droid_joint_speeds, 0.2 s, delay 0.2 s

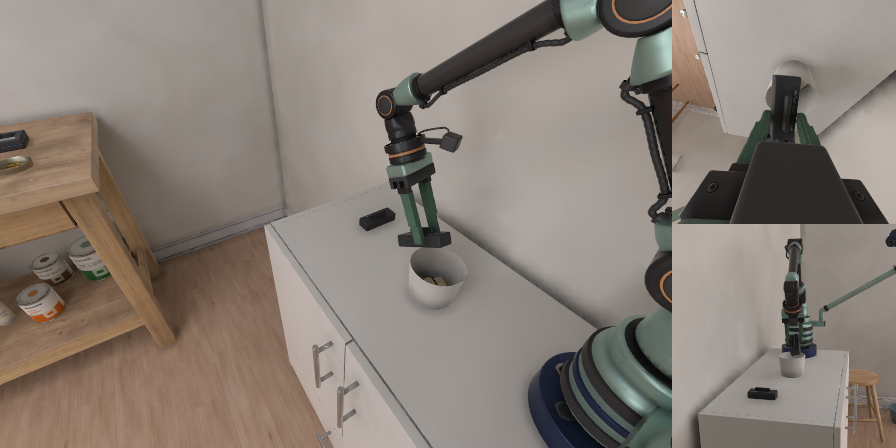R joints -8 29 95 83 -4, 335 47 151, -47 -7 -88, 20 -98 -3, 37. Camera 53 415 518, 66 -41 -63, -52 -85 0

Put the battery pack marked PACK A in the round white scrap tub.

[0.06, 0.07, 0.05, 0.14, 0.43, 0.66]
